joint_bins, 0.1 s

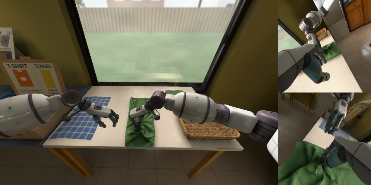R joints 97 41 -82 111 82 -53 -16, 627 16 37, 0 1 -100, 16 99 1, 0, tips 21 52 154, 32 62 155, 5 63 155. L joints 96 68 -78 117 109 -50 -46, 591 187 87, 1 -14 -99, -13 98 -14, 40, tips 21 -28 153, 30 -88 155, 6 -88 155. Torso joints 412. Base. Head 0 35. Camera 233 0 580, 82 0 -57, 0 -100 0

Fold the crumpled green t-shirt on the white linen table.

128 128 128 128 127 128 129 0 128 128 128 128 128 128 128 128 128 128 128 128 128 128 128 128 85 128 128 128 128 128 128 128 128 128 128 128 128 128 128 128
